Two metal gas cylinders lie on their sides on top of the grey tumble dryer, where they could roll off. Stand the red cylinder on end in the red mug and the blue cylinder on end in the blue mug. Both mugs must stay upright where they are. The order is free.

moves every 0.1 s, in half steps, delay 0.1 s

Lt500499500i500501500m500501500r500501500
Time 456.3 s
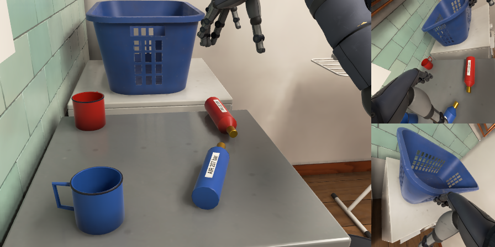C524 R531543557500600500421500561096t515488623i521606624m504606625r487607622l472604602e618493588 L525536440500600500579500439096t515512623i521394624m504394625r487393622l472396602e577542377

L495514488500498500500t500491501i500509501m500509500r500509500l500507504
L487534471500494500500t500489501i500513501m500512500r500512500l500509505
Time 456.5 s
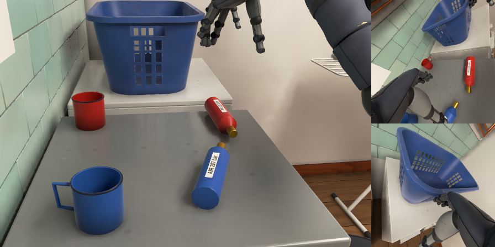C524 R531543557500600500421500561096t515488623i521606624m504606625r487607622l472604602e618493588 L525536440500600500579500439096t515511623i521396625m504394625r487394622l472396602e577542377

L482558458500488500500t500492501i500507501m500512500r500512500l501509504
L480580452498482502500t500494500i500505500m500505500r500505500l501504502
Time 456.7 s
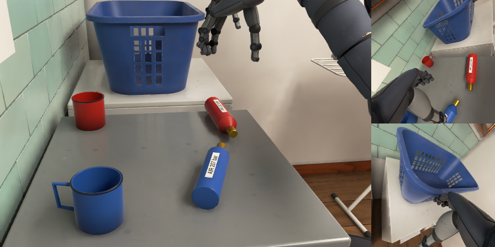C524 R531543557500600500421500561096t515488623i521606624m504606625r487607622l472604602e618493588 L523541436500600500581500442083t515503624i521405625m504404625r488403622l472403606e580545377

L480594454496476502500t500497500i500501500m500499500r500503500l500502501
L482598458498472502500t500490501i500506500m500501500e566538504
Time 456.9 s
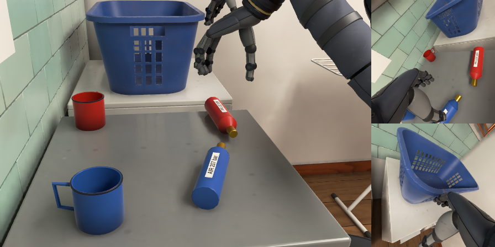C524 R531543557500600500421500561096t515488623i521606624m504606625r487607622l472604602e618493588 L521551431500600499586500449078t515500624i521407626m504407625r488406622l472405607e586550377

L485600465498470502500t500498500i500501500m500502500e566532504
L489602471496470502500t500492500i500503500m500503500r500501500
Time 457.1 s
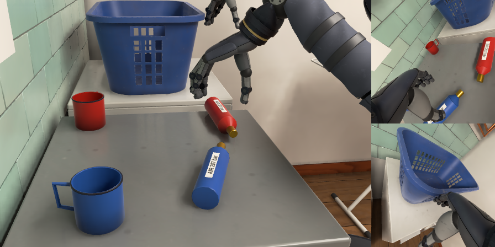C524 R531543557500600500421500561096t515488623i521606624m504606625r487607622l472604602e618493588 L519562426500600499591500458073t515496625i521409626m504406625r488407622l472406607e594555377

L492594479498474502500t500503500i500499500
L495578488498478502500t500503500
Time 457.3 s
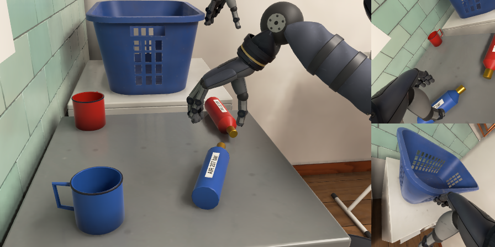C524 R531543557500600500421500561096t515488623i521606624m504606625r487607622l472604602e618493588 L517574423500600497595499469069t515493625i521410626m504408625r488408622l472406608e600558378

L496552496498484502500
L500520500
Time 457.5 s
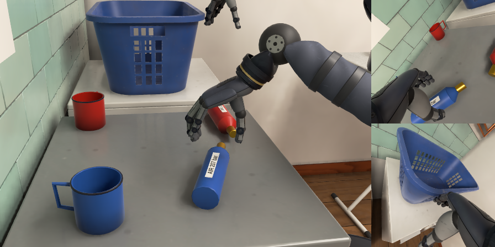C524 R531543557500600500421500561096t515488623i521606624m504606625r487607622l472604602e618493588 L517581422500600497597499476073t515497625i521409626m504408625r488408622l472406608e604561379

hold
hold
